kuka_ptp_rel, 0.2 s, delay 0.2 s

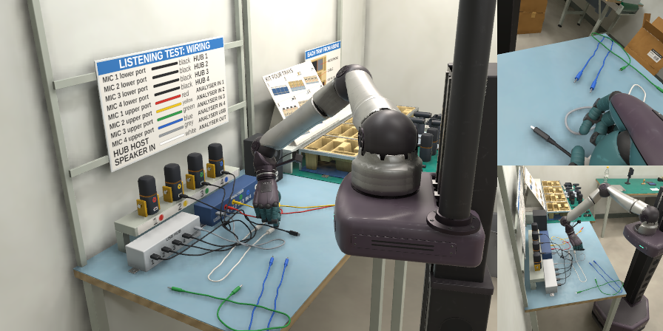R joints 74 83 46 73 -33 77 -121, 362 -286 37, -17 -2 -99, -11 99 0, 7, tips 18 31 106, 18 63 108, 6 43 74, -10 40 66, -22 39 59. Torso joints 775. Base. Camera 62 1009 729, 26 -90 -35, -96 -27 -4

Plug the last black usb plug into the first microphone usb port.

PTP_REL {A1 1.10, A2 -1.99, A3 -0.83, A4 3.96, A5 -1.19, A6 -4.99, A7 2.82}
GRIP(6.8)
